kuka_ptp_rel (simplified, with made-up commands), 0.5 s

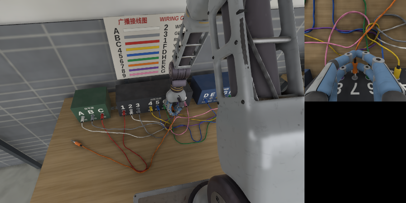R joints 2 41 118 -1 25 -94, 704 -21 53, -7 0 -100, -3 100 0, 0, tips 18 -2 147, 18 7 147, -18 10 145, -18 -12 145. Torso joints 486. Base. Head -10 47. Camera 251 176 637, 67 -12 -73, -17 -99 0

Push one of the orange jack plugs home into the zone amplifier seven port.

PTP_REL {A1 -0.02, A2 1.70, A3 -4.83, A4 0.22, A5 3.67, A6 -0.23}
GRIP(0.4)
